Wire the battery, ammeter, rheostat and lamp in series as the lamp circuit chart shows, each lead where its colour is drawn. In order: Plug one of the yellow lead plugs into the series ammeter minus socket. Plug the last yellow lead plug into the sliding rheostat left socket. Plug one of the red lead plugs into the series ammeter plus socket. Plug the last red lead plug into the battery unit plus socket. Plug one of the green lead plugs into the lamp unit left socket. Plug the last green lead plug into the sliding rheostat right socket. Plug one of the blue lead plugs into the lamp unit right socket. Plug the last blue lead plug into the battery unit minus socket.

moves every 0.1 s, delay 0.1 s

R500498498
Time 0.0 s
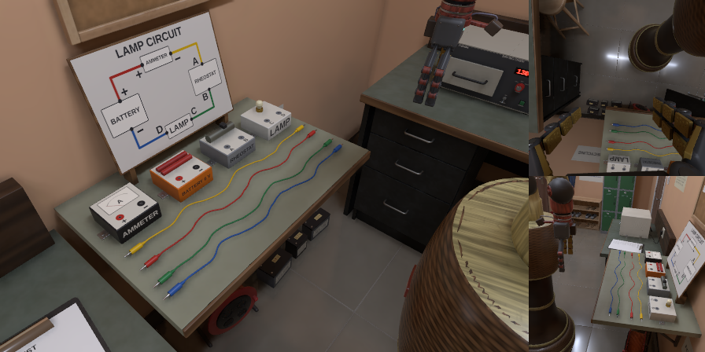C541 R598612452500600500450500414132e600466381

R500498499 B502497494
B507488479
B513478461
B516472450
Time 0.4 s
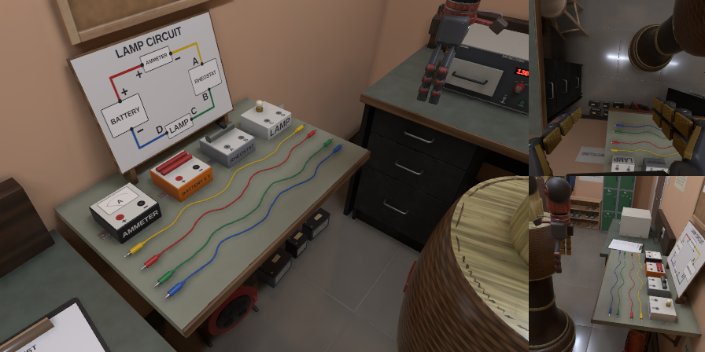C541 R603611455500600501446501416132e602466383

R502501503 B517472450
B514477460
B507488478
hold
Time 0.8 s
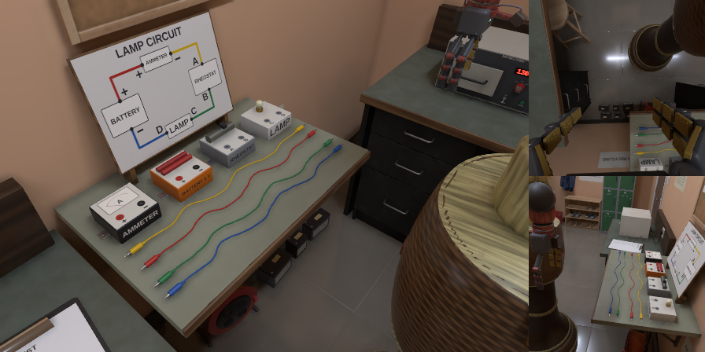C541 R621613469500600499436499423132e611466396

hold
hold
hold
hold
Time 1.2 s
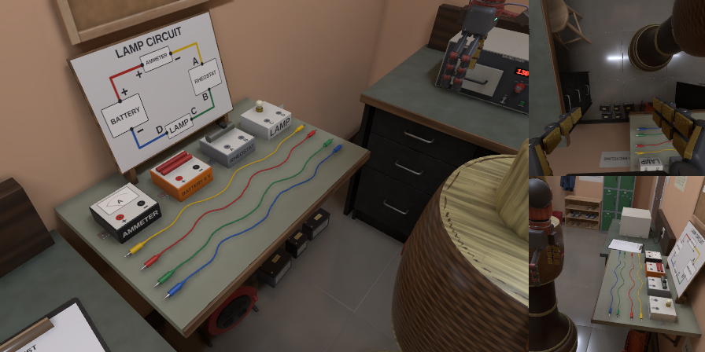C541 R621611466500600501436501423132e611465396

hold
hold
hold
hold
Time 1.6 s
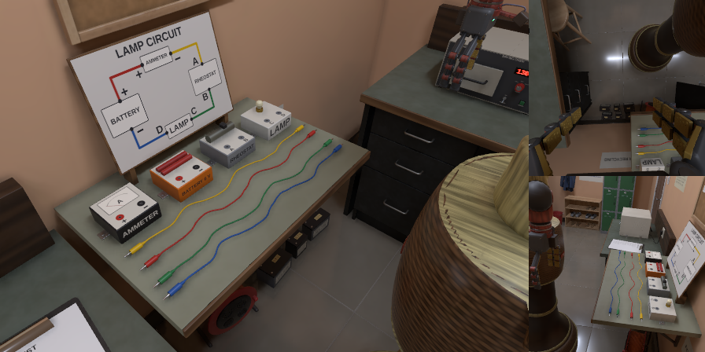C541 R622612468500600500436500423132e611466397

hold
R494499497500499500460
R486499493500497500460
R472499487500493500460
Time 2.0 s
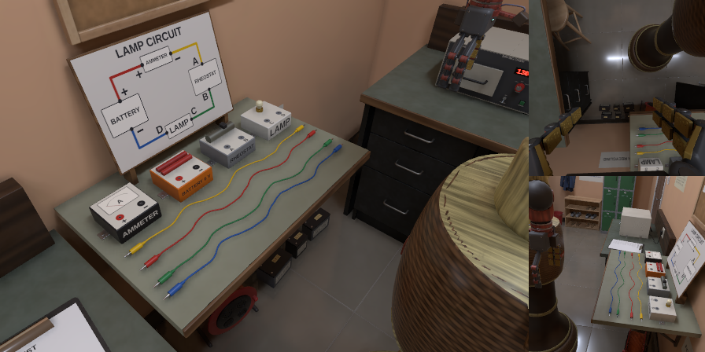C541 R620612467500600500437500423132e611466397

R460498482500491501500
R449499477500489501500
R443499475500487501500
R441500474500486502460
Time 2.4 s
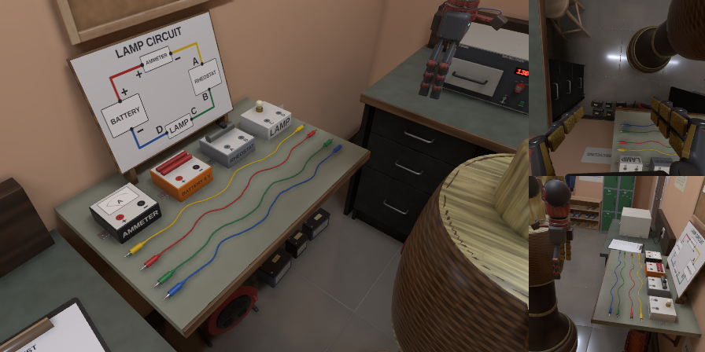C541 R602612460500600500448501415123e604463392

R441500475499486502460
R441501475499486502460
R440501475499486502460
R440502473499486502460
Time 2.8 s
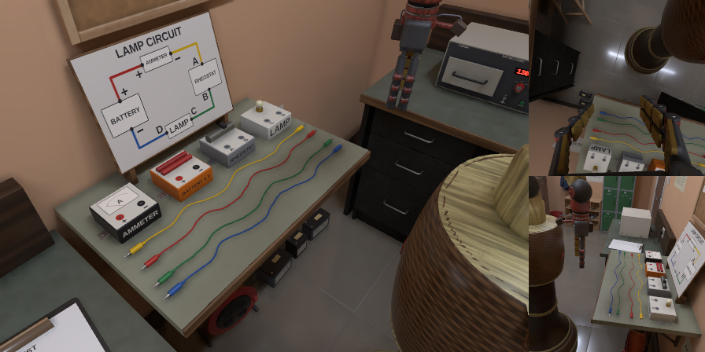C541 R580613451500600500464500407092e594462387

R440503473500486502460
R440503474500486503466
R440503475499486503500
R440503476499486502500
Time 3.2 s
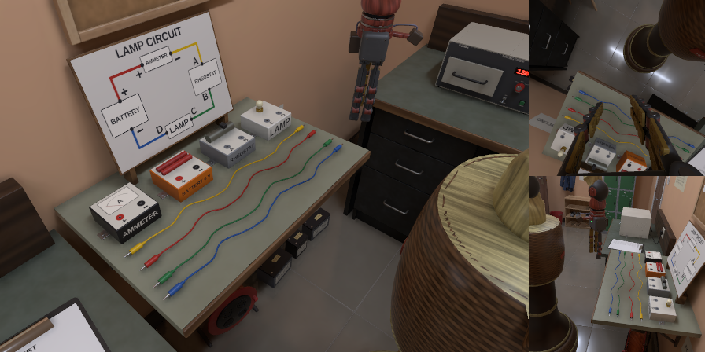C541 R551615439499600500486500401051e583462383

R440504475499486502500
R440504475499486502500
R440504475499486503500
R440505475500486503500
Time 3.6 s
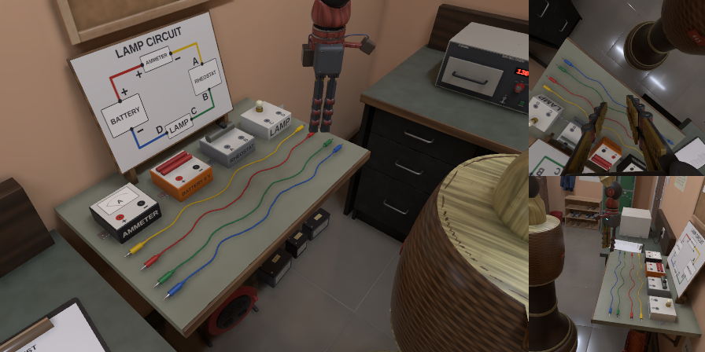C541 R526617429499600499506499400039e571465381

R440506476500486502500
R440506476499486502500
R441507476499486502500
R441508477499486502500
